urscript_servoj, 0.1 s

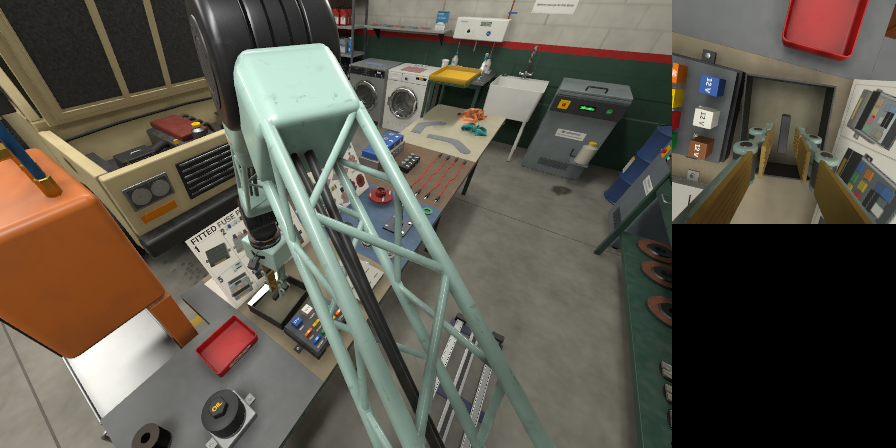R joints -66 53 97 0 30 59, 363 745 91, 0 0 -100, -12 99 0, 32. Torso joints 295. Camera 47 260 871, 60 44 -67, 59 -80 0
servoj([-1.1503, 0.9276, 1.7001, -0.0023, 0.5170, 1.0324])
rq_move(209)
set_torso([0.295])

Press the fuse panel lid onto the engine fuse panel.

servoj([-1.1493, 0.9421, 1.7030, -0.0021, 0.4970, 1.0315])
